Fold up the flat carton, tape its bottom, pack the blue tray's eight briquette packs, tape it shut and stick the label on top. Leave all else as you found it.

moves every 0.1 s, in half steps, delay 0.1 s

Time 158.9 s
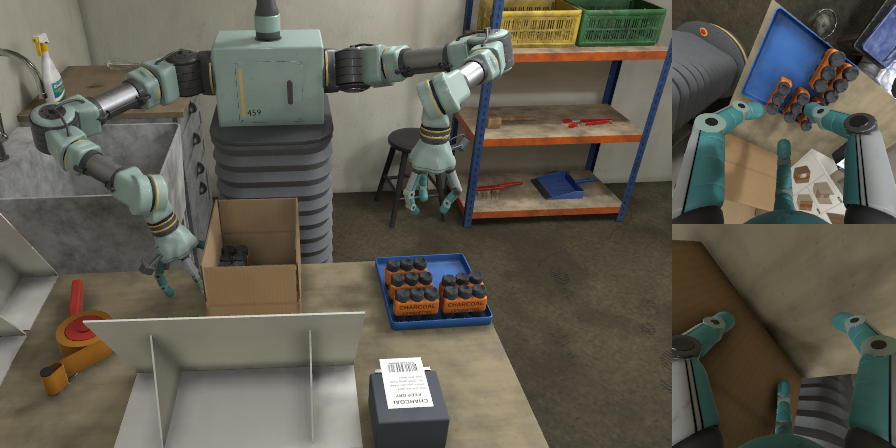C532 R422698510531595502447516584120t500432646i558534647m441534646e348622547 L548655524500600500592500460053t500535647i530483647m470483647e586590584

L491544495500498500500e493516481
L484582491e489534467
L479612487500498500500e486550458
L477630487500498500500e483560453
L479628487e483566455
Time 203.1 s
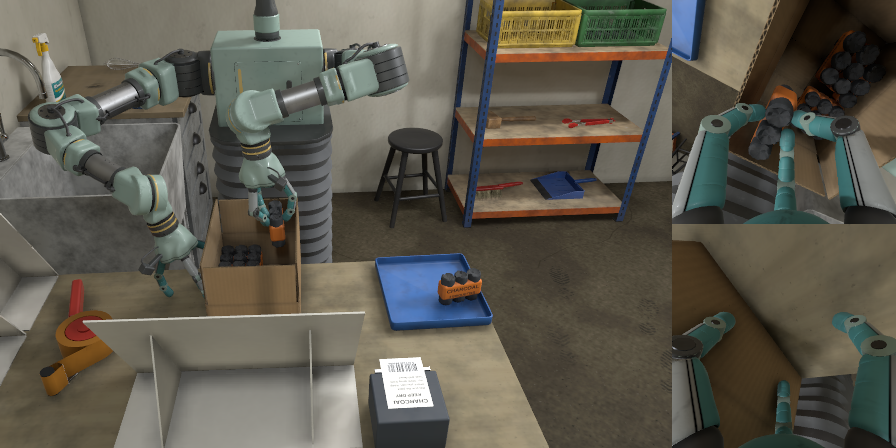C532 R422699510531595502448515584120t500432646i558534647m441534646e348621547 L463666523512599500455506411026t500517644i526483648m486497643e522589542

L501612503
L503596503
L503572503
L503546503
L503522503
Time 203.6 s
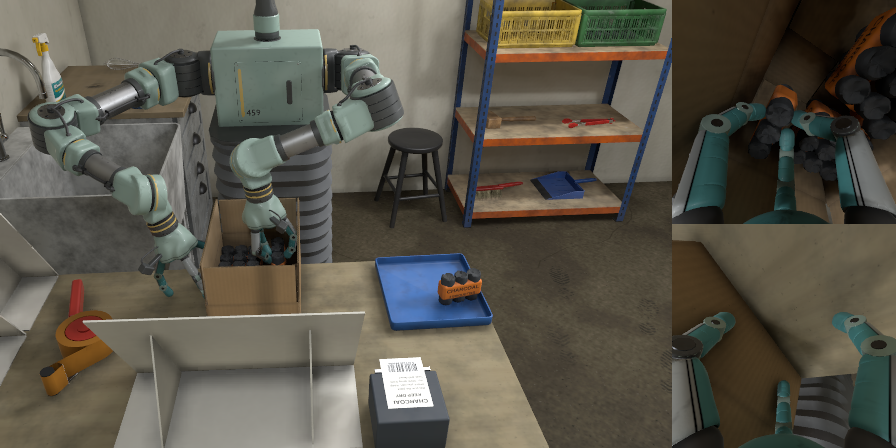C532 R422698510531595502448516584120t500432646i558534647m441534646e348621547 L463689523512599500455506411026t500517644i527484648m486496643e520605538

Li480516490m510497496
hold
hold
L504500501t500495498i486510495m505499498
Lt500499499i497502499m501500499
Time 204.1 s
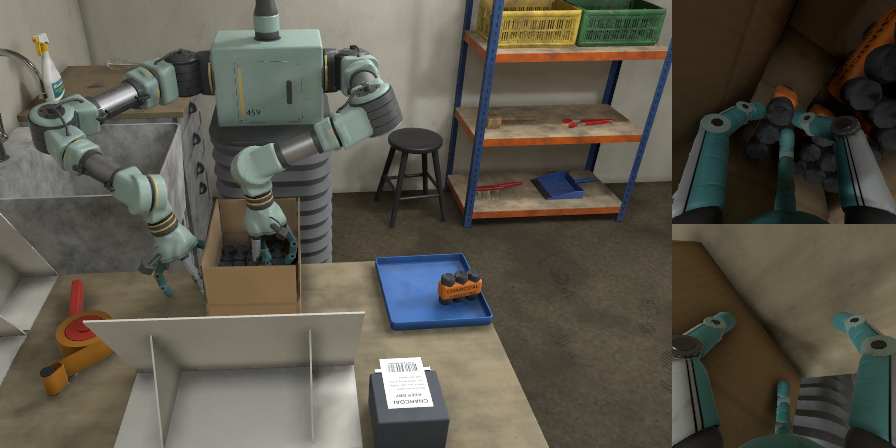C532 R422698510531595502448516584120t500432646i558534647m441534646e348621547 L463692523512599500455506411026t500517644i528485648m487496643e520607538

L503500503500500500500t500501500i501499500m499500500
Lt500502500i502499500m498499501
Lt500503500i502499499m496498501
Lt500507500i504498499m492495501
Lt500514501i507496498m483488503
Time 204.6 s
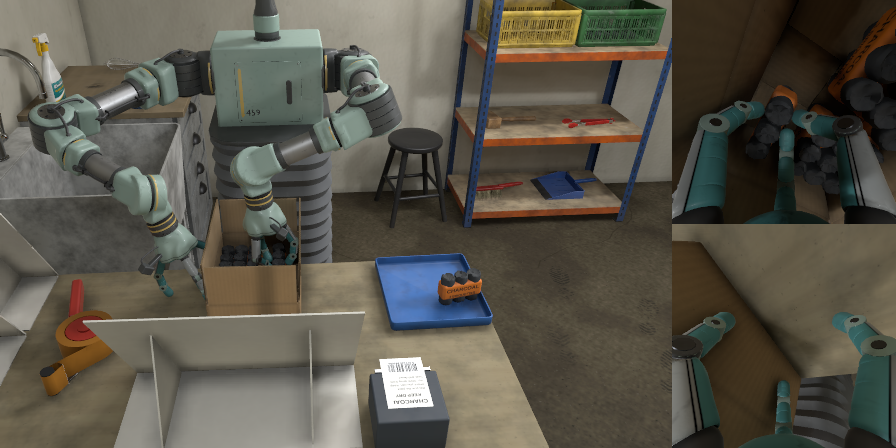C532 R422698510531595502448516584120t500432646i558534647m441534646e348621547 L463692523513599500455506411029t500520645i530483648m486496642e519607538

Lt500512502i507496498m480485504
L503496503i508496498m478486504
Li509495499m478490504
Li510495499m480492503
L503492503t500501500m482494502
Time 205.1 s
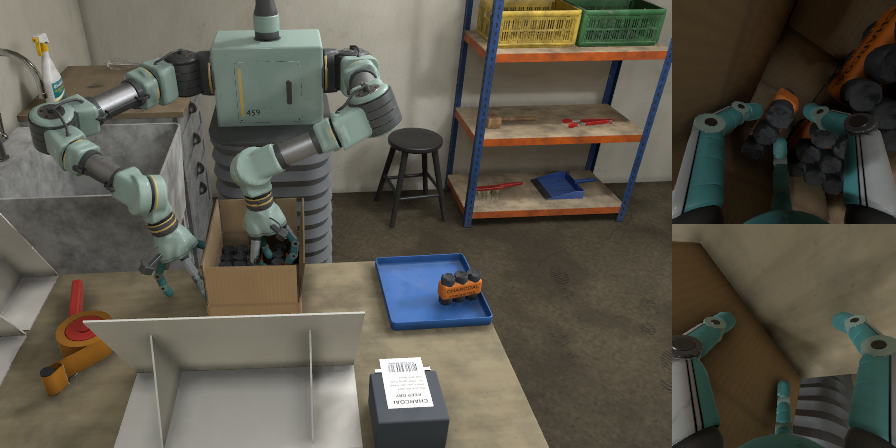C532 R422698510531595502448516584120t500432646i558534647m441534646e348621547 L464692523513599500455506411051t500533646i530482646m476479645e519607538

L503486505i511496499m483496501
L501472504i511496500m484500501
L501452504i505499500m490505500
L503424505499498504500t500494498i493504499m506512498
L505396506t500489497i485508497m517515496
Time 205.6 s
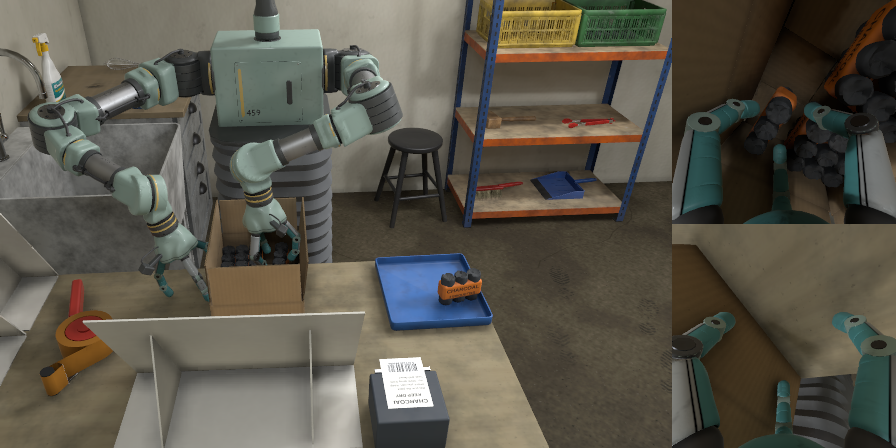C532 R422698510531595502448516584120t500432646i558534647m441534646e348621547 L464689523513599500454506411064t500535647i535481646m463474647e520605538

L507368504500498506500t500487496i482510495m521513494
L510354503t500505502i502499502m500500501
L512348502500498506500t500510503
L525362501501492504500
L558394497499476504500
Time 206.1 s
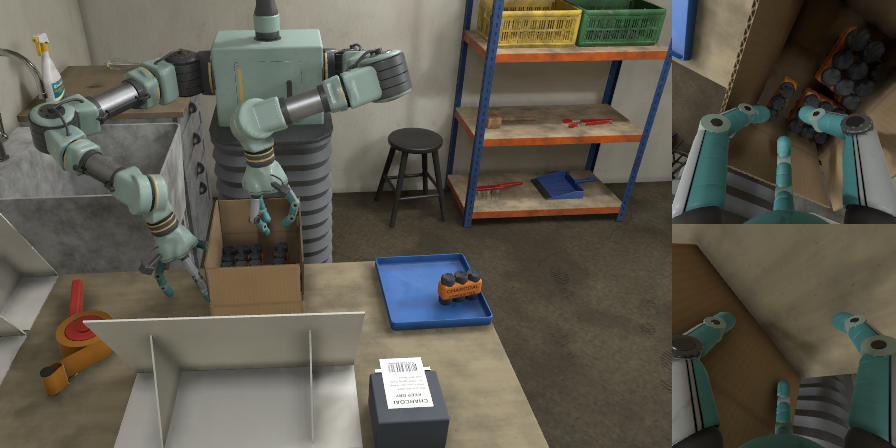C532 R422698510531595502448516584120t500432646i558534647m441534646e348621547 L465664523510599500455505411044t500531646i526485646m474485645e524588542

L595434492499458504500i501499500
L629468488497442503500
L649490486497434503500
L658500484497428501500
L658504484497428501500
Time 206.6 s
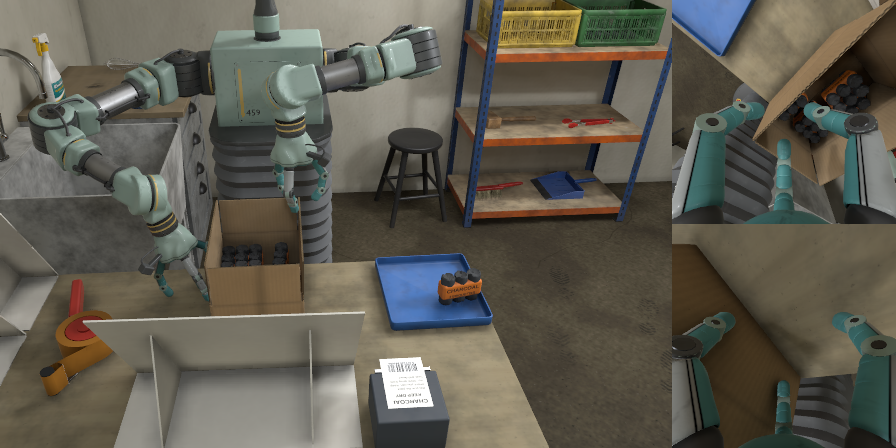C532 R422698510531595502448516584120t500432646i558534647m441534646e348621547 L483650521507600501482502402052t500534647i530483647m471483646e542581550

L658504484497426501500
L658506484497428501500
L658506482497428501500
L660506485497428501500
L660504485496426501500
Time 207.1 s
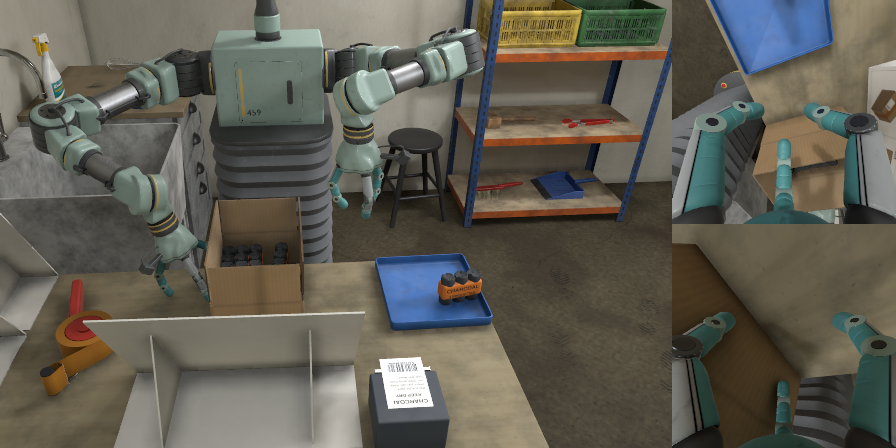C532 R422698510531595502448516584120t500432646i558534647m441534646e348621547 L515652517504600502533501406052t500534647i530483647m471483646e565585562

L658504484496426501500
L658504484495426503500
L658504484495428503500e545518545
L656504484497428501500
L647504485497432501500
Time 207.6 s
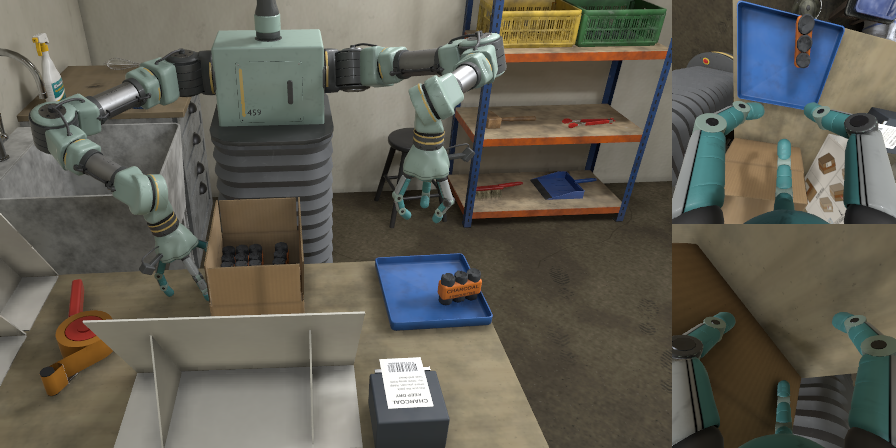C532 R422698510531595502448516584120t500432646i558534647m441534646e348621547 L548653513501600501576500435052t500534647i530483647m471483646e580590575

L625502489497442501500
L595502492498456499500
L556500496498474499500
hold
hold
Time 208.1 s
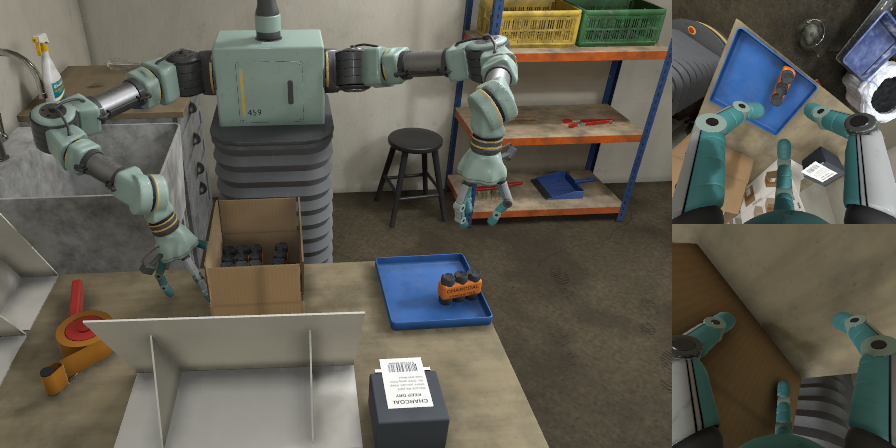C532 R422698510531595502448515584120t500432646i558534647m441534646e348621547 L572654510499600500595501468052t500534647i530483647m471483646e584593580

hold
hold
hold
L494518500500498500500
L488544498500496500500
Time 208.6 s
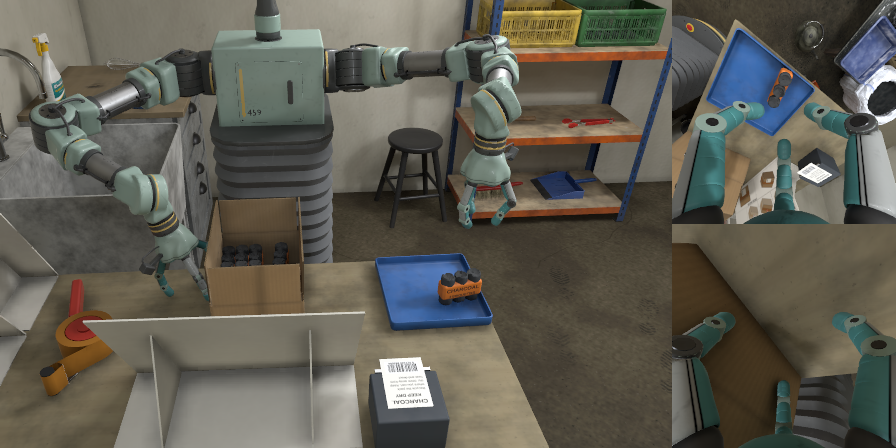C532 R422698510531595502448516584120t500432646i558534647m441534646e348621547 L573654510500600500595500470052t500534647i530483647m471483646e584593580

L479584493501492498500
L474614490501492498500
R501498498 L472630489498490499500
R504498495500498500500 L475630492498492499500
R507498492 L482610497
